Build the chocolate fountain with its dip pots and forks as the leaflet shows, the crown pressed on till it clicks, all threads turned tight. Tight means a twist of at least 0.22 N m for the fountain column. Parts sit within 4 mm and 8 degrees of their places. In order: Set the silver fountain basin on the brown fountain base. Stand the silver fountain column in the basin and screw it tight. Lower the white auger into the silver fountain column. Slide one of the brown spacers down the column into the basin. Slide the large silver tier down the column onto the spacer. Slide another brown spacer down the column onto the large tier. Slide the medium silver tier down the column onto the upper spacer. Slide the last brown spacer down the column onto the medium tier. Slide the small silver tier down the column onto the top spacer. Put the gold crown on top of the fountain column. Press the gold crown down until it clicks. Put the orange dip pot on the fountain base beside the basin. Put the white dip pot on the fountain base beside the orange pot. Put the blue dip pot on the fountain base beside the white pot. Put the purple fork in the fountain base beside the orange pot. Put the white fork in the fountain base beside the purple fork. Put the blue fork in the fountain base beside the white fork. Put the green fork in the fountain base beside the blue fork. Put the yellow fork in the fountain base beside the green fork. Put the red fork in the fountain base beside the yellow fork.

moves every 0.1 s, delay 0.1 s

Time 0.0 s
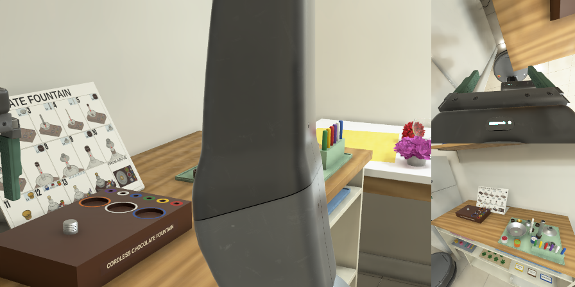C514 R431557397500600500566500575110e506463356

hold
B500498500
B501494501
B502487502
R501500501 B502480504
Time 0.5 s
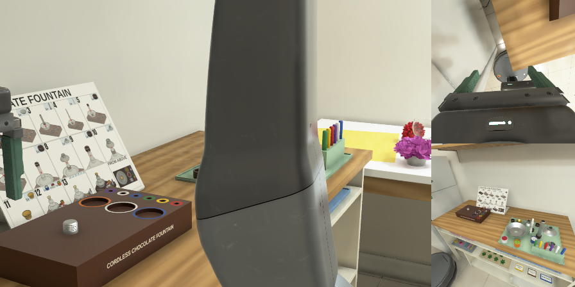C514 R432557398500600500566500576110e507463357

B503474505
B504469506
B505463506
B505457507
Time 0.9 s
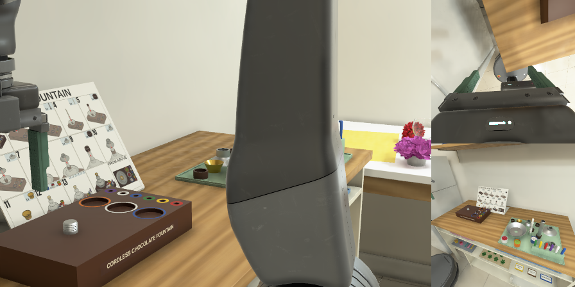C514 R438557407500600500564500577110e513463365

B505452508
B506448510
B507444511
B508440511
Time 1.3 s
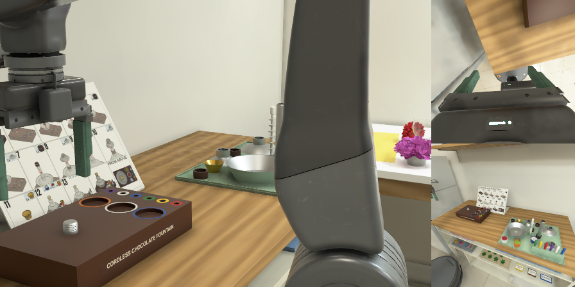C514 R448557422500600500562500578110e524463382

B508437511
B508434512
B509432512
B509430512
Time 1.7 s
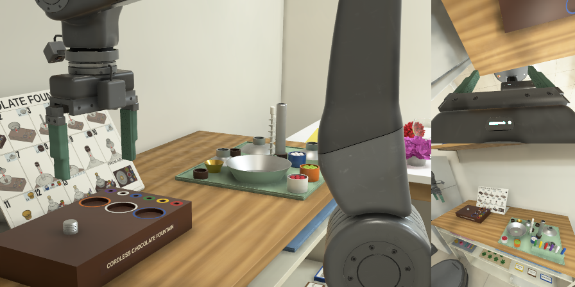C514 R461557443500600500559500580110e538463405

B509428513
B509428513
B509428513
B509429513
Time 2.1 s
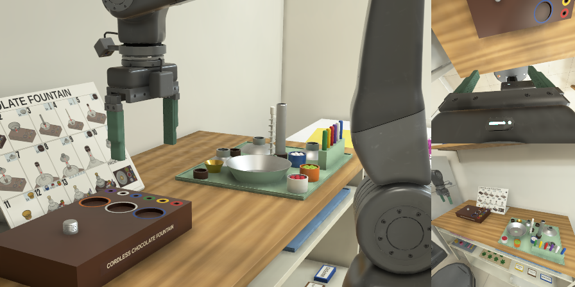C514 R475557467500600500556500583110e552463432

B509430513
B509432512
B509434511
B508437511
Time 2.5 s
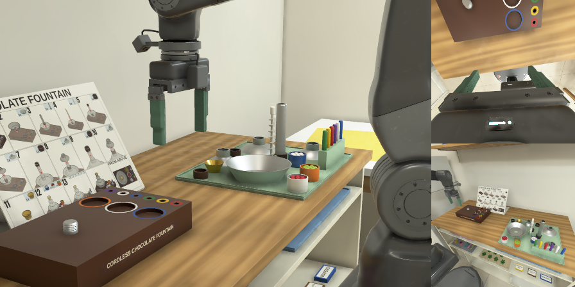C514 R486557488500600500553500585110e566463459

B507440511
B507444510
B506448509
B506452509
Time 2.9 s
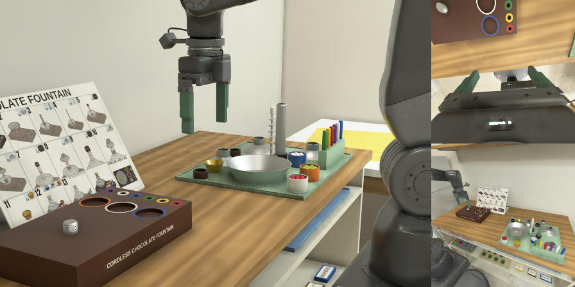C514 R497557512500600500550500586110e577463483

B505457508
B505463507
B504469505
B503475504
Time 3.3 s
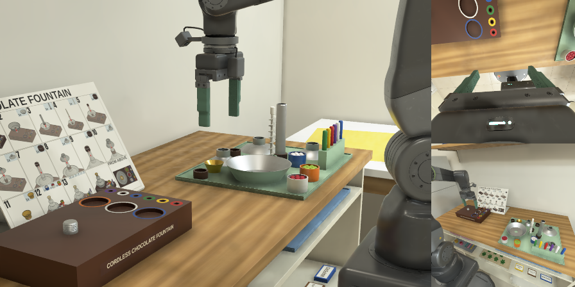C514 R503557525500600500549500587110e584463500

B502481503
B501488503
B501494502
hold
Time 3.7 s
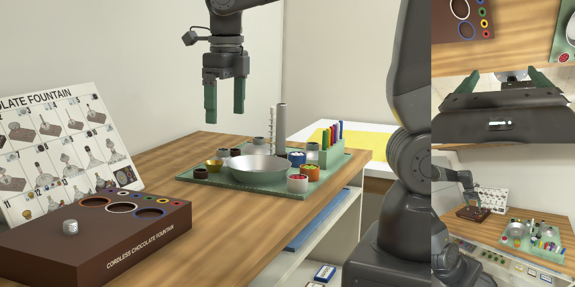C514 R506557532500600500548500588110e588463508

hold
hold
hold
R501499501
R502496504501500500500
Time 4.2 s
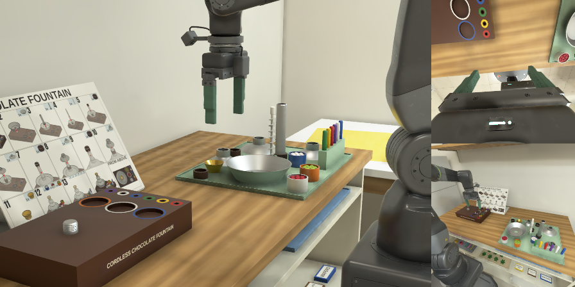C514 R505557532500600500547500588110e588463508

R503494510502499499500
R506502524504498498500
R509515539507498496463
R511526547511497495500
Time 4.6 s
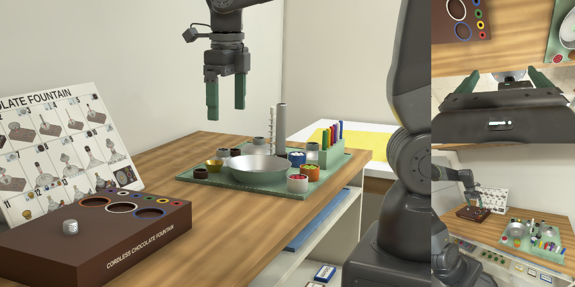C514 R507557537501600503546496589110e587463508

R512531550514496494460
R513533551515495494460
R513534551516495494460
R512535550517495494460
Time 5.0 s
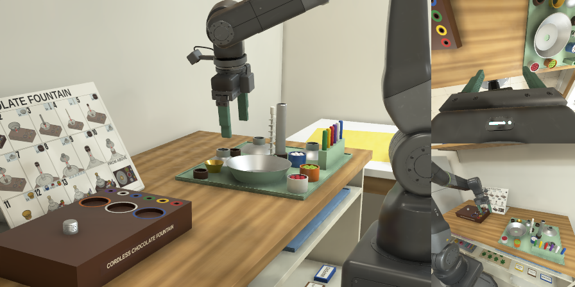C514 R512569558510597521540477589076e578465512

R512536549517495494467
R511537547516496495500
R511536543514496496500
R509532535511496497500
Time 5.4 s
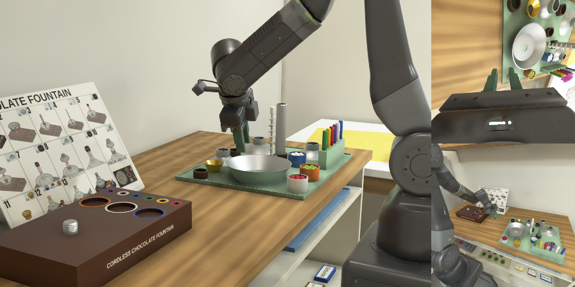C514 R518585579517588544531453583024e563469520

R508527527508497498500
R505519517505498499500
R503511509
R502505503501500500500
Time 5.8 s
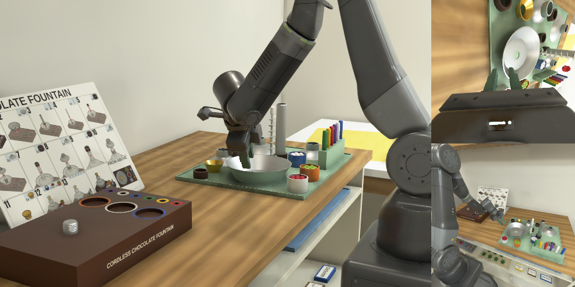C514 R521596591518582554526443578024e553475529

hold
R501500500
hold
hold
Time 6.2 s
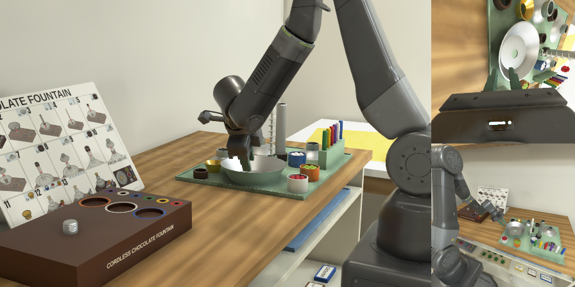C514 R522599593518581556525441577024e552476530

hold
R502493501498501501500
R505488505494504502500
R515487516485509505500
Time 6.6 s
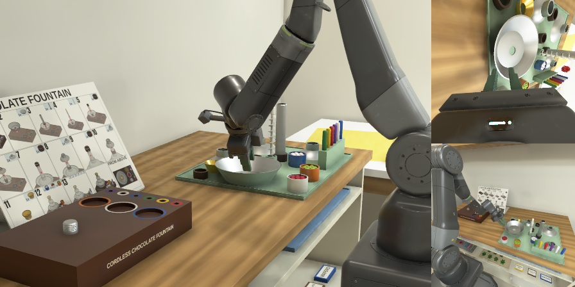C514 R522598593518581555525442577024e553475530

R522490527477514509500
R525495531472517513500
R523499530470519517500
R521500529470520520500
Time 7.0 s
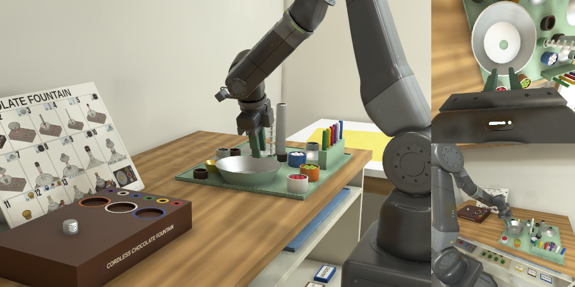C514 R530594603514596524547473584024e562473537

R519500529471519522500
R518501530473519524500
R518502532476519524500
R517504530482515521500
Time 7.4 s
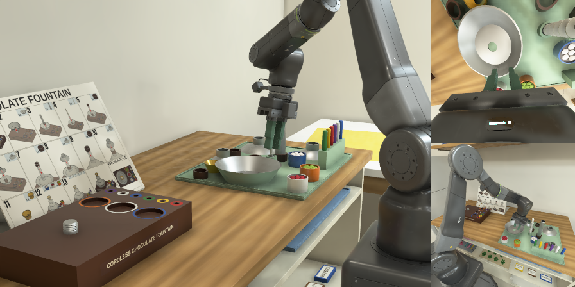C514 R538594615486598486569520570024e570479557

R513507525487511517500
R506508514492508511500
R500508505496505506500
R498505499
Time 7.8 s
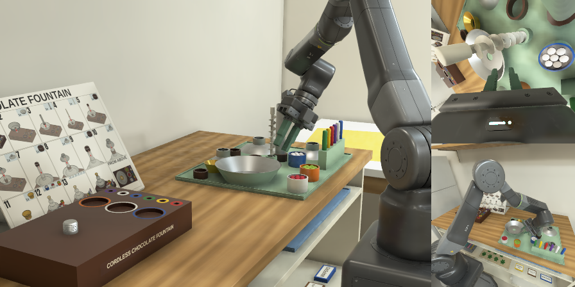C514 R545596627454583469569556546024e579488574

hold
hold
R501499499
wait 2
R500499498
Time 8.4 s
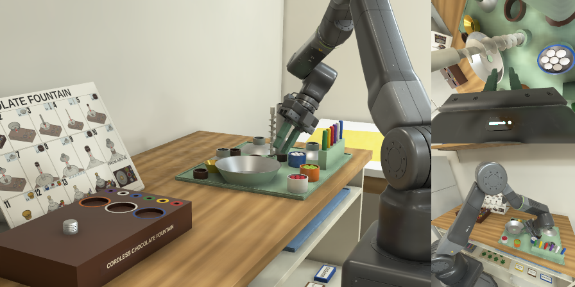C514 R545598628450581469569559542024e579489576

hold
hold
R501499498
hold
hold
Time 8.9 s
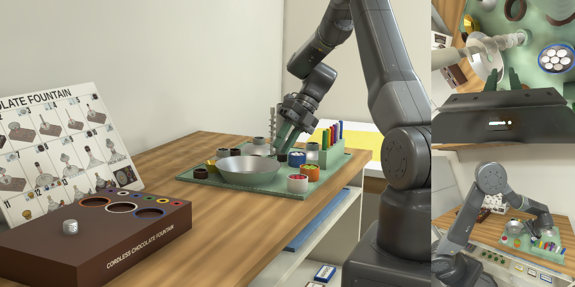C514 R544598628450581469569559543024e579489575

R497505497
R493511494
R489517492
R487520491
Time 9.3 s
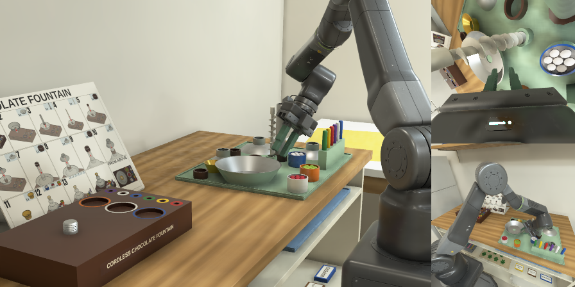C514 R543601627450581469569559543024e578490576

R489517492
R493511494
R497505496
hold
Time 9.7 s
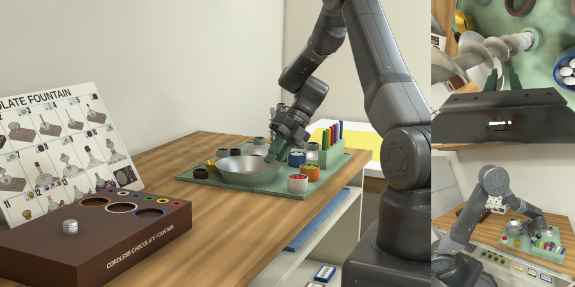C514 R538608624450581469569559543024e575492578

hold
R501499499500500500476
hold
hold
R500499499
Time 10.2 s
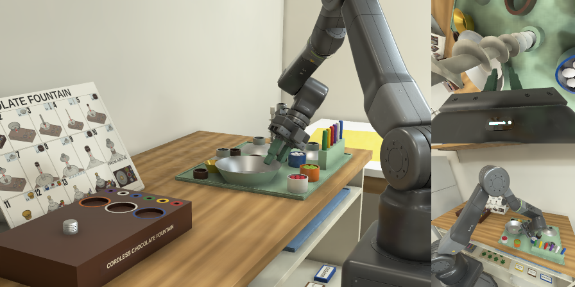C514 R538609624450581469569559542016e575492578

hold
hold
hold
hold
R500492499
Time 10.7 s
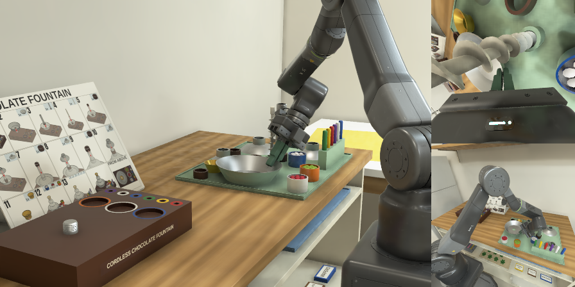C514 R538609624450581468569559542003e574493578

R498484496
R490479483
R481478469500499501500
R472480457500498501500
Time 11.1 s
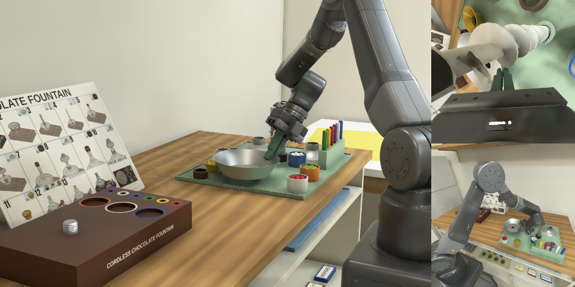C514 R536604621451581469569558543003e574489574

R466484449499498501500
R463487446499498501500
R464488446499498501500
R464488446499498501500
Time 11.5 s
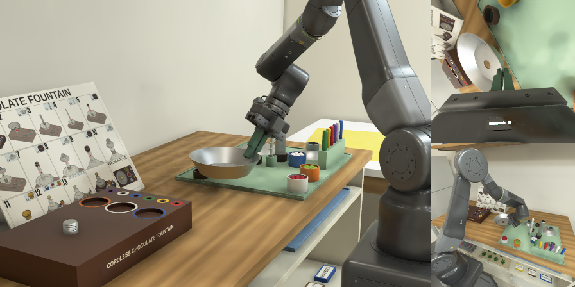C514 R519596598451581468568558545003e569480559

R464489445500497501500
R463490445500497501500
R463491446499497501500
R463491446499497501500
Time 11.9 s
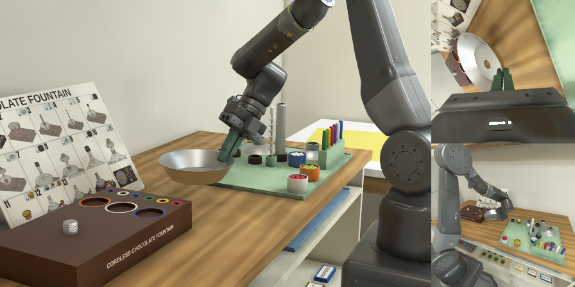C514 R505593578452581467566558547003e565474544

R463491446499497501500
R464491445499497501500
R463492446499497501500
R463492446500497501500
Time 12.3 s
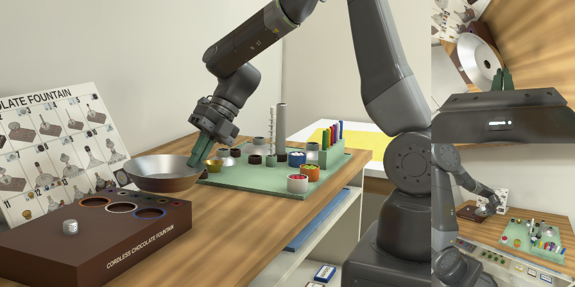C514 R488590554454581464564558550003e560472531

R463492446
R463492446499498501500
R462493446499497501500
R462495447
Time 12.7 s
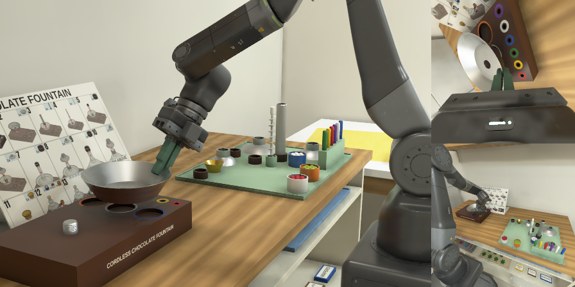C514 R469587528455581463562558552003e555472521

R464496448499498501500
R468498454
R474501462499499501500
R483504475
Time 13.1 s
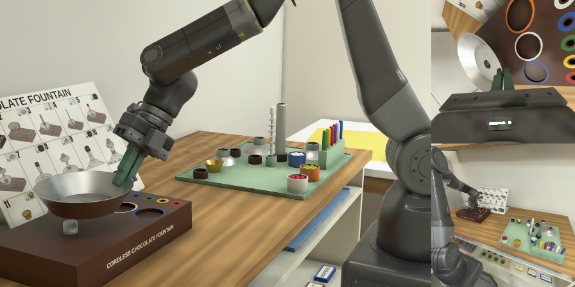C514 R453586507456581461561558554003e547475512

R491505488
R497503496
hold
hold
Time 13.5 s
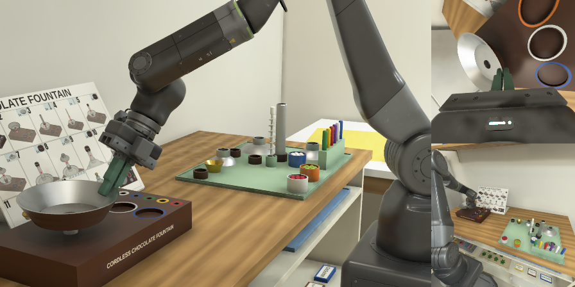C514 R449588501456581461560559554003e543477509

hold
hold
hold
R501498502
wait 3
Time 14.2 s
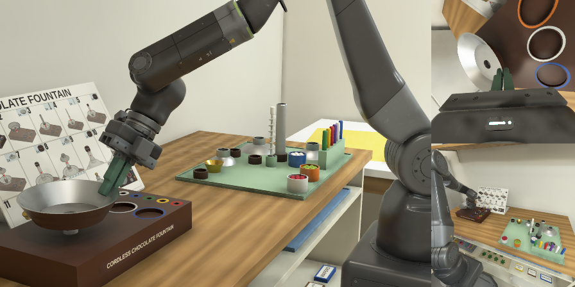C514 R449588502456581461560559554003e543477510

R501503501499500499500
R501509501498500498500
R500512501
R501511501
R502509500
